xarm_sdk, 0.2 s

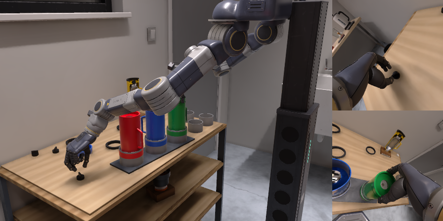R 419 16 233, 1 1 -100, 92 -38 0, 81, tips 14 -2 125, 24 95 127, 6 92 126, -10 43 56, -22 42 51. L 521 521 67, 0 0 -100, -42 -91 0, 24, tips 15 -27 124, 24 -66 125, 6 -66 126, -10 -40 66, -21 -39 60. Base. Camera -345 1141 615, 56 -77 -31, -81 -59 -1
right.set_servo_cartesian([419.4, 15.7, 232.6, 179.8, -0.7, 67.6])
right.set_gripper_position(717)
right.move_thumb(14.3, -2.2, 125.1)
right.move_index(23.6, 95.4, 127.3)
right.move_middle(6.0, 92.1, 125.7)
right.move_ring(-10.3, 42.8, 56.1)
right.move_little(-22.2, 41.6, 50.7)
left.set_servo_cartesian([520.7, 521.2, 67.0, 179.9, 0.0, -24.7])
left.set_gripper_position(211)
left.move_thumb(15.2, -27.2, 124.4)
left.move_index(23.6, -66.2, 125.4)
left.move_middle(5.9, -65.8, 125.5)
left.move_ring(-9.7, -40.4, 66.3)
left.move_little(-20.8, -39.1, 59.7)
base.move(0.0, 0.0, 0.0)

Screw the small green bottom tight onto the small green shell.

right.set_servo_cartesian([417.6, 15.3, 230.1, 180.7, 0.0, 55.6])
right.set_gripper_position(584)
right.move_thumb(17.9, 43.4, 121.9)
right.move_index(21.1, 77.7, 129.4)
right.move_middle(6.3, 67.2, 122.1)
right.move_ring(-10.6, 42.3, 56.0)
right.move_little(-21.8, 41.6, 50.7)
left.set_servo_cartesian([520.7, 520.9, 66.9, 179.9, 0.0, -24.7])
left.move_thumb(15.1, -27.1, 124.3)
left.move_index(23.5, -66.5, 124.6)
left.move_middle(5.9, -66.0, 125.6)
left.move_ring(-10.6, -40.4, 65.9)
left.move_little(-20.4, -39.1, 59.7)
base.move(0.0, 0.1, 0.0)
